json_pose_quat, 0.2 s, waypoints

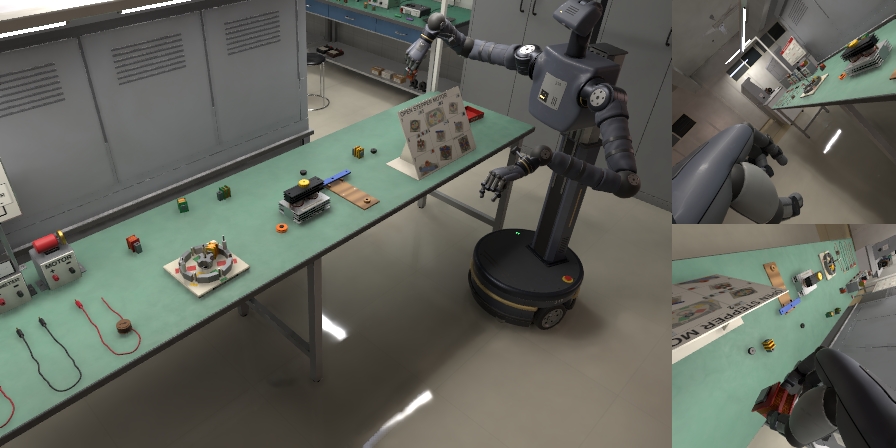R 502 -442 1134, 3 -43 -90, 81 53 -23, 13, tips 17 28 124, 15 67 125, 6 45 63, -10 43 56, -22 42 51. L 600 328 973, 46 9 -88, -89 9 -45, 23, tips 15 -20 124, 15 -73 125, 6 -43 74, -10 -40 66, -22 -39 59. Base. Camera 1667 1599 1997, -30 -75 -59, -93 36 1
{"right": {"position": [0.502, -0.442, 1.134], "rotation": [0.111, 0.444, 0.869, -0.189], "gripper": 0.013, "thumb": [0.017, 0.028, 0.124], "index": [0.015, 0.067, 0.125], "middle": [0.006, 0.045, 0.063], "ring": [-0.010, 0.043, 0.056], "little": [-0.022, 0.042, 0.051]}, "left": {"position": [0.600, 0.328, 0.973], "rotation": [0.206, -0.663, 0.708, -0.127], "gripper": 0.023, "thumb": [0.015, -0.020, 0.124], "index": [0.015, -0.073, 0.125], "middle": [0.006, -0.043, 0.074], "ring": [-0.010, -0.040, 0.066], "little": [-0.022, -0.039, 0.059]}, "base": [0.000, 0.000, 0.000]}

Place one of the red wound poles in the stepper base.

{"right": {"position": [0.507, -0.415, 1.165], "rotation": [0.143, 0.524, 0.828, -0.135], "gripper": 0.000, "thumb": [0.019, 0.066, 0.106], "index": [0.022, 0.029, 0.106], "little": [-0.021, 0.042, 0.051]}, "left": {"thumb": [0.014, -0.020, 0.124], "little": [-0.021, -0.039, 0.059]}}
